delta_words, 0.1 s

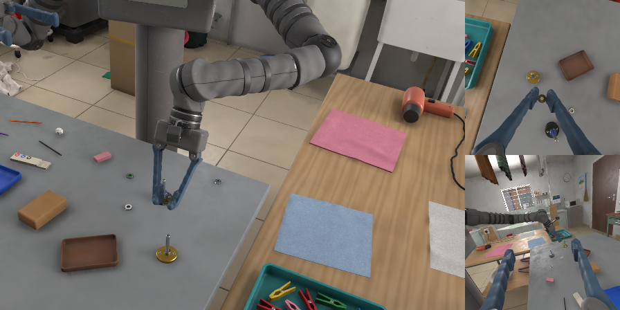R -412 452 1035, 88 7 -47, -47 3 -88, 124. L -60 660 722, -14 90 -41, -94 0 33, 17. Camera 1539, 7 59 80, 99 -12 0

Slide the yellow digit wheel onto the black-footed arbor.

R right 0 L left 9 down 2 away 60 tipaway 1 close 17
